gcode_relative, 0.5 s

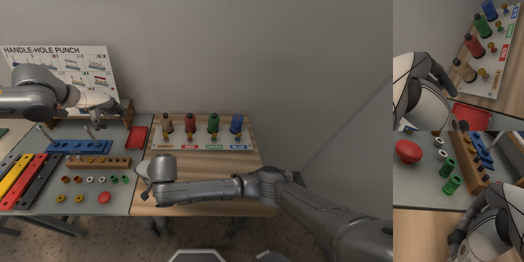R 427 195 7, 0 0 -100, 58 81 0, 8, tips 17 33 122, 18 68 123, 7 47 72, -11 44 63. L 549 301 223, 0 0 -100, -71 71 0, 24, tips 15 -23 122, 17 -79 124, 7 -47 80, -11 -43 71. Base. Head 0 48. Camera 134 3 648, 67 0 -74, 0 -100 0

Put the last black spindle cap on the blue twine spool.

T1 G91 G1 X10.2 Y-14.5 Z35.2 A0.0 B0.0 C0.0 S0.0
T1 M100 (middle) 0.0 0.6 -3.1
T1 M100 (ring) 0.0 2.7 -2.9
T2 G91 G1 X0.0 Y0.0 Z0.0 A0.0 B0.0 C0.0 S23.8
